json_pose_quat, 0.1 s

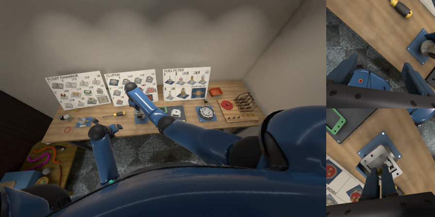R 584 79 158, 0 0 -100, -82 57 0, 11. L 418 250 174, 37 4 -93, 40 -91 13, 94. Base. Camera 99 -14 864, 53 -11 -84, -21 -98 0
{"right": {"position": [0.584, 0.079, 0.158], "rotation": [0.000, -0.466, 0.885, -0.002], "gripper": 0.011}, "left": {"position": [0.418, 0.250, 0.174], "rotation": [0.023, 0.958, 0.215, 0.188], "gripper": 0.094}, "base": [0.000, 0.000, 0.000]}

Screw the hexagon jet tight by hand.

{"right": {"rotation": [0.003, -0.251, 0.968, 0.001], "gripper": 0.000}}
